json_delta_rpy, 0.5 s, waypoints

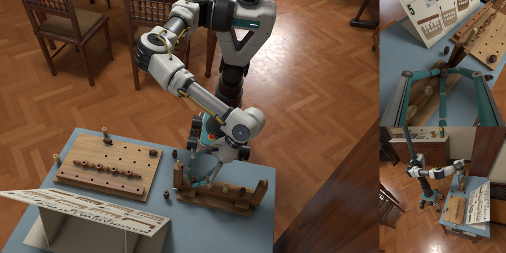R 652 -83 869, 30 -46 -83, -95 -23 -22, 20, tips 0 -15 199, 16 10 199, -13 8 199. Base. Camera 1143 -52 1758, -63 -8 -77, -18 98 5

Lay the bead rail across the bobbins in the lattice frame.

{"arm": {"position": {"x": -13.5, "y": 6.6, "z": 17.3}, "rotation": {"roll": 0.3, "pitch": 0.8, "yaw": 1.0}, "grip": 0.16, "thumb": {"thumb_x": 0.0, "thumb_y": -6.1, "thumb_z": 0.0}, "index": {"index_x": 2.0, "index_y": 1.0, "index_z": 0.0}, "middle": {"middle_x": -5.9, "middle_y": 3.4, "middle_z": 0.0}}, "base": {"forward": -0.1, "left": -0.1, "turn_left": 0.0}}
